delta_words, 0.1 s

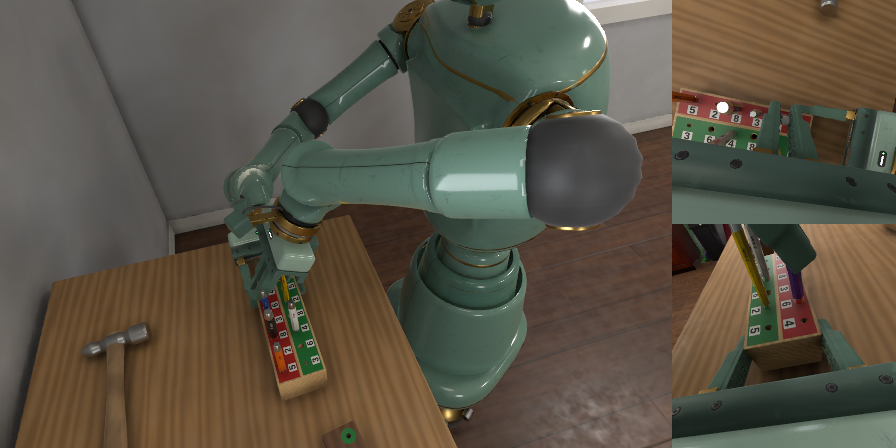R -120 587 436, 29 39 -87, -95 0 -32, 70. L -133 517 396, -47 87 -15, -32 0 95, 10. Camera 620, -3 70 71, 100 4 0

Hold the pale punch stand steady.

R right 0 tipaway 0 close 10 L right 0 tipaway 0 close 10
